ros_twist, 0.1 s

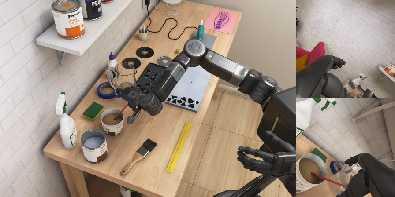R 525 -498 1052, -6 -47 -88, 46 -80 39, 96, tips 15 -10 124, 23 101 126, 7 103 125, -10 40 66, -21 39 59. L 334 73 1369, 26 -94 -21, -96 -24 -11, 96, tips 15 12 123, 21 -106 124, 4 -106 125, -13 -107 122, -28 -104 102. Camera 815 420 2055, -28 -64 -71, -92 39 1

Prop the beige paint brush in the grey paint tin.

right_twist: {linear: {x: 0.056, y: 0.172, z: -0.040}, angular: {x: 0.32, y: -0.02, z: 0.02}}
right_gripper: {position: 0.076}
right_thumb: {thumb_x: 0.001, thumb_y: 0.035, thumb_z: 0.001}
right_index: {index_x: 0.004, index_y: -0.020, index_z: 0.001}
right_middle: {middle_x: 0.000, middle_y: -0.036, middle_z: 0.000}
right_ring: {ring_x: 0.000, ring_y: 0.000, ring_z: 0.000}
right_little: {little_x: 0.000, little_y: 0.000, little_z: 0.000}
left_twist: {linear: {x: 0.000, y: 0.000, z: 0.000}, angular: {x: 0.00, y: 0.00, z: 0.00}}
left_gripper: {position: 0.096}
left_thumb: {thumb_x: 0.000, thumb_y: 0.000, thumb_z: 0.000}
left_index: {index_x: 0.000, index_y: 0.000, index_z: 0.000}
left_middle: {middle_x: 0.000, middle_y: 0.000, middle_z: 0.000}
left_ring: {ring_x: 0.000, ring_y: 0.000, ring_z: 0.000}
left_little: {little_x: 0.000, little_y: 0.000, little_z: 0.000}
